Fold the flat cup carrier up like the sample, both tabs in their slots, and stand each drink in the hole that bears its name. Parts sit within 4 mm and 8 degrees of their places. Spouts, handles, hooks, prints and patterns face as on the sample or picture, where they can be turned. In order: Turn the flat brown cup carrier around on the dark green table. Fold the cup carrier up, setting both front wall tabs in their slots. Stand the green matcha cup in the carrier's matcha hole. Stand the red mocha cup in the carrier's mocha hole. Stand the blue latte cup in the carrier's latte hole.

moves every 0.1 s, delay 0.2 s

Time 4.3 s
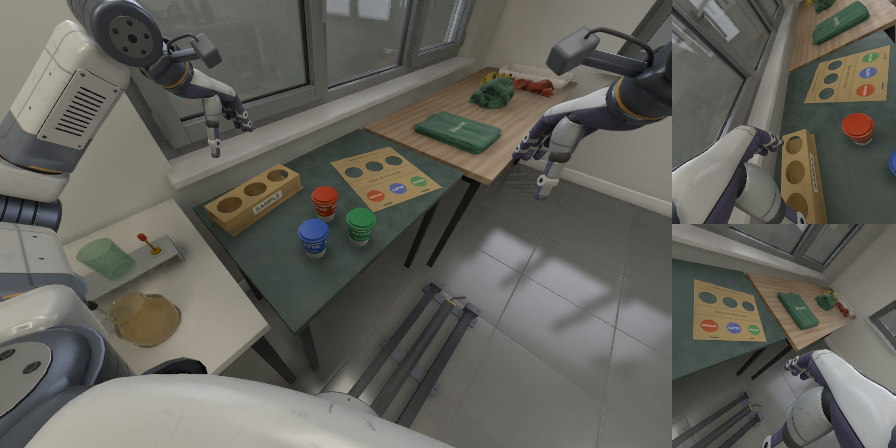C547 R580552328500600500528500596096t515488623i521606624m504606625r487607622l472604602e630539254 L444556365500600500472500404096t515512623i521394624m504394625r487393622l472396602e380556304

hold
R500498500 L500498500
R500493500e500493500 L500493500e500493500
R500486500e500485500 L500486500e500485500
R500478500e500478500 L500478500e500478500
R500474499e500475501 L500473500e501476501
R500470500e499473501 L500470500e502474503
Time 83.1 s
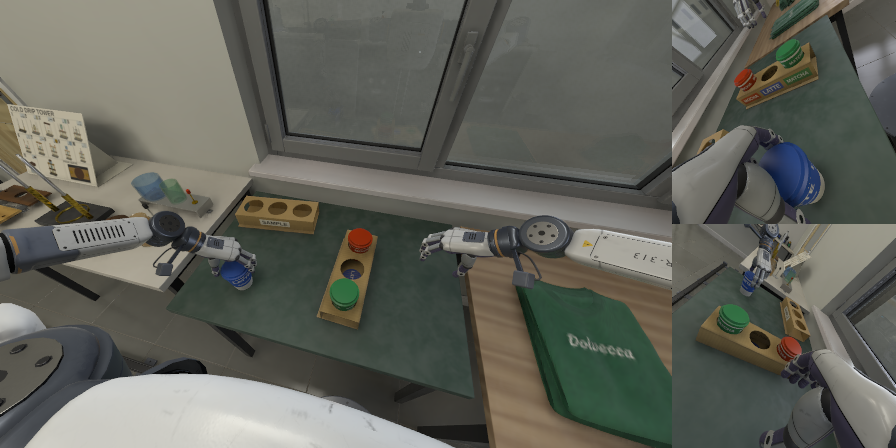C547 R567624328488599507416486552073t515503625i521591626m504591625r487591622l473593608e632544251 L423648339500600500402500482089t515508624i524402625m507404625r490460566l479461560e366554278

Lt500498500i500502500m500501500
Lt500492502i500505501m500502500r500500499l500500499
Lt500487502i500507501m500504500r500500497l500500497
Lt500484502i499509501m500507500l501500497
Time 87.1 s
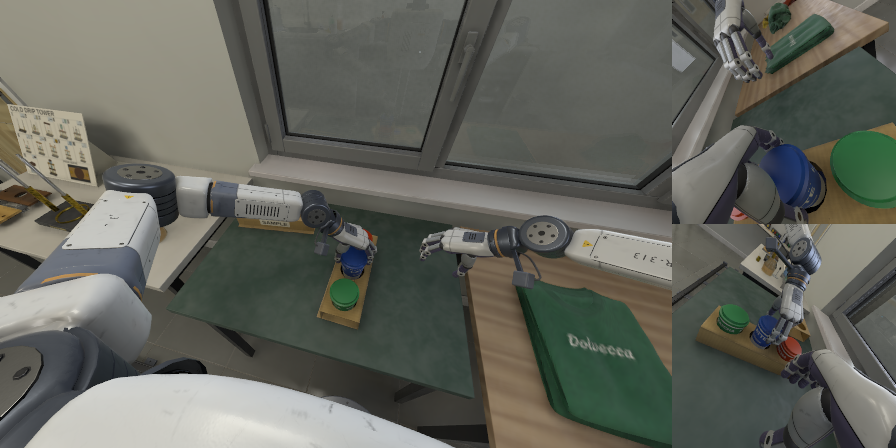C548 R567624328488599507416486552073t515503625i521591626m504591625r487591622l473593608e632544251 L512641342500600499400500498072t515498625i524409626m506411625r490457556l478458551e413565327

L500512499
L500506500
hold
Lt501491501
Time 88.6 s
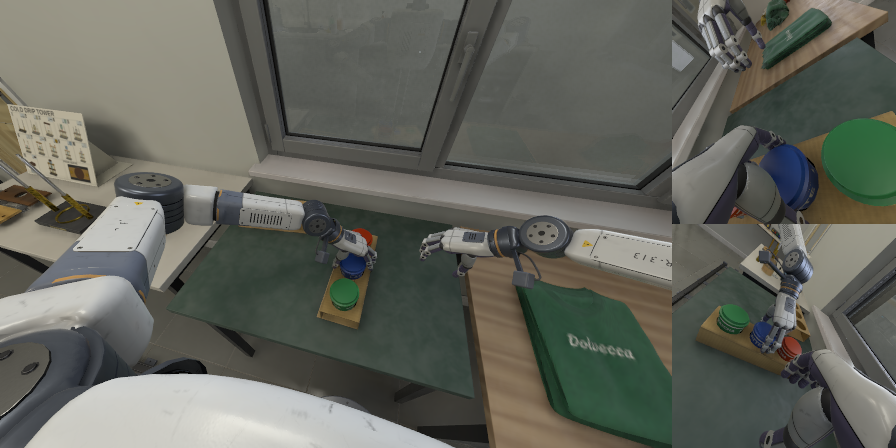C548 R567624328488599507416486552073t515503625i521591626m504591625r487591622l473593608e632544251 L512647342500600499400500498096t515511623i524396625m506396625r490459558l478459554e414569327

L495465500t500498501r500501505l500500502
L482467501r500501505l500500502
L468474501
L456481501
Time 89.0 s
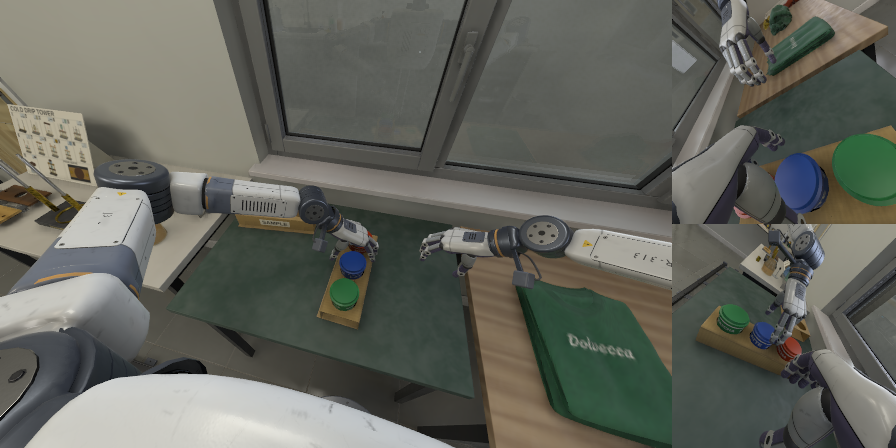C547 R567624328488599507416486552073t515503625i521591626m504591625r487591622l473593608e632544251 L510633343500600500400500498096t515512623i524394624m506394625r490460565l478460557e409562326

L452485501l501500501
L451486501e461489473
L452487501
L459489501l500501501
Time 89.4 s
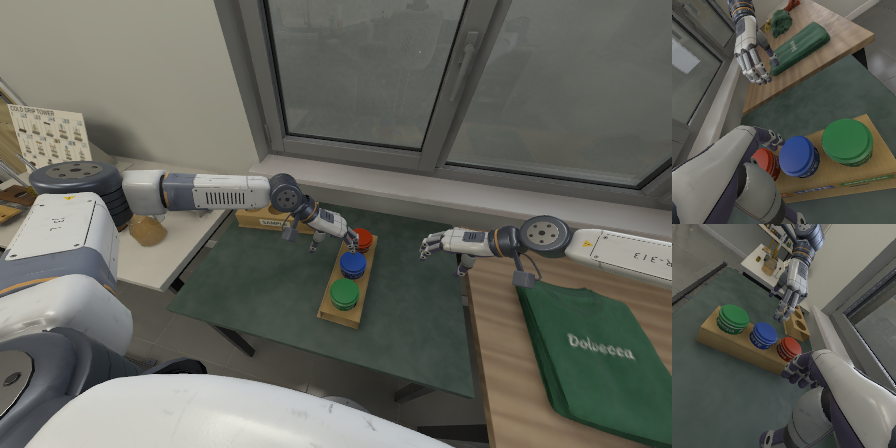C547 R567624328488599507416486552073t515503625i521591626m504591625r487591622l473593608e632544251 L492626343500600500400500498096t515512623i524394624m506394625r490460566l479460559e394558317

L469492500
L482496500
hold
hold
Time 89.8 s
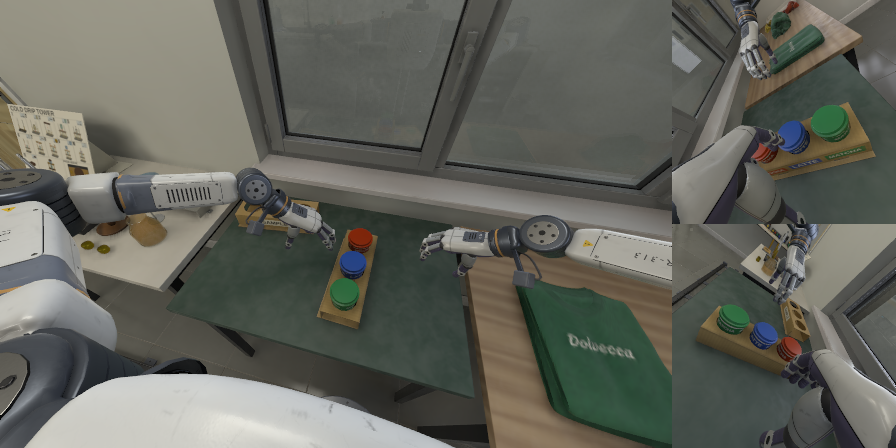C547 R567624328488599507416486552073t515503625i521591626m504591625r487591622l473593608e632544251 L479623343500600500400500498096t515512623i524394624m506394625r490460566l478461560e385556309

hold
hold
hold
hold
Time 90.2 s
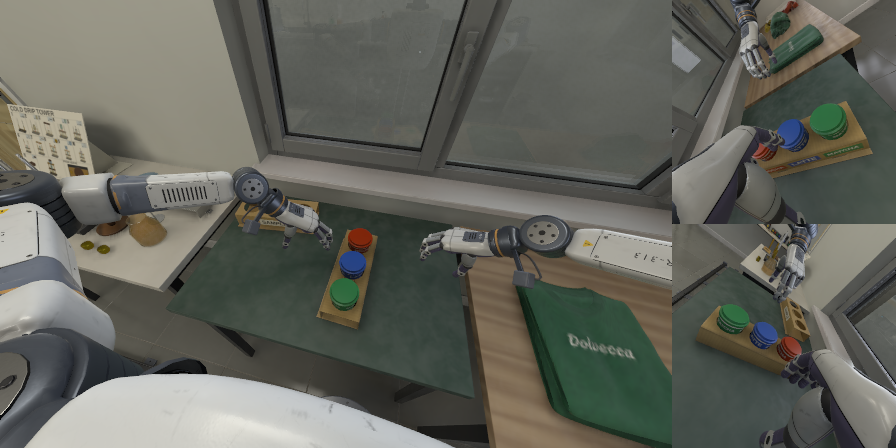C547 R567624328488599507416486552073t515503625i521591626m504591625r487591622l473593608e632544251 L479623343500600500400500498096t515512623i524394624m506394625r490460566l478461560e384556309

hold
hold
hold
hold
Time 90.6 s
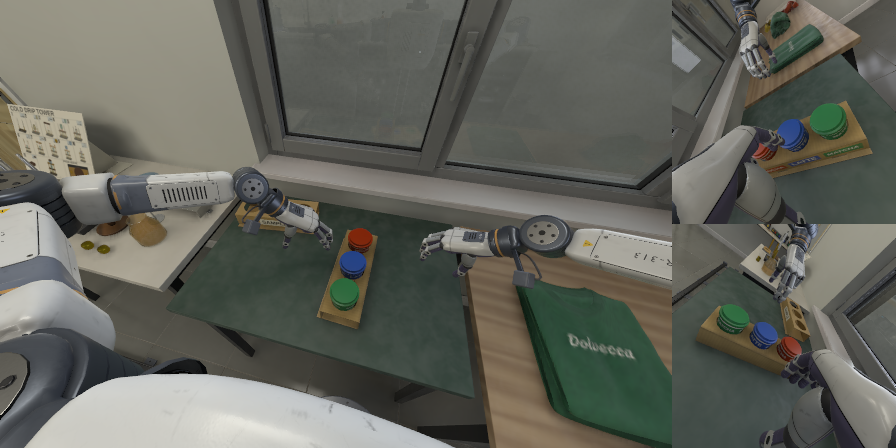C547 R567624328488599507416486552073t515503625i521591626m504591625r487591622l473593608e632544251 L479623343500600500400500498096t515512623i524394624m506394625r490460566l478461560e385556309

hold
hold
hold
hold
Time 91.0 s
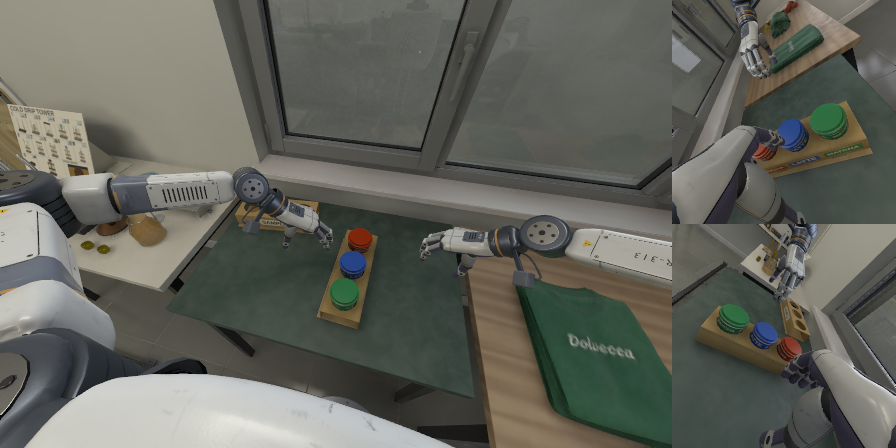C547 R567624328488599507416486552073t515503625i521591626m504591625r487591622l473593608e632544251 L479623343500600500400500498096t515512623i524394624m506394625r490460566l478461560e385556309

done
